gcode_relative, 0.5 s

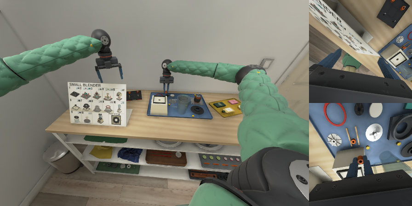R 790 -454 132, -22 10 -97, -44 -90 0, 16. L 799 -55 319, 0 0 -100, 0 -100 0, 110. Base. Camera 144 -41 596, 71 -34 -62, -42 -91 0

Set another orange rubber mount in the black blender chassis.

T1 G91 G1 X94.8 Y103.5 Z0.8 A-0.1 B-0.1 C13.0 S14.8
T2 G91 G1 X-0.7 Y-0.3 Z0.4
